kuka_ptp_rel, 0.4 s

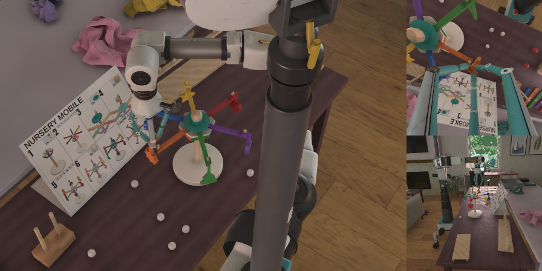R joints 104 70 -102 100 -86 90 137, 480 -353 282, 0 -1 -100, 30 95 -1, 14, tips 0 -22 199, 8 4 199, -9 4 199. Torso joints 396. Base. Camera -153 409 1574, 32 -52 -79, -86 -51 -1

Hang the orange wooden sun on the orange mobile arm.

PTP_REL {A1 -1.56, A2 0.33, A3 -0.75, A4 0.62, A5 -1.88, A6 -1.50, A7 -0.20}
GRIP(0.0)
SET_torso({t1 4.5})
